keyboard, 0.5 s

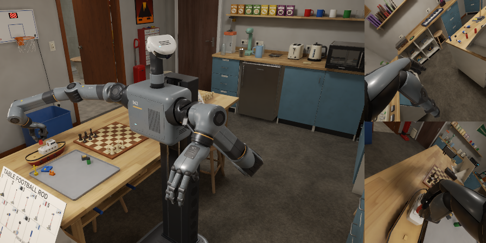R -854 780 1458, 1 100 0, 53 0 84, 13, tips 17 31 123, 25 60 124, 6 60 124, -14 43 56. L 6 510 655, 0 100 0, 62 0 79, 96, tips 17 13 122, 29 -106 123, 6 -107 125, -18 -107 121. Base. Camera 914, 0 42 91, 100 0 0

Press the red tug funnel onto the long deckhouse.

R> f4 x13
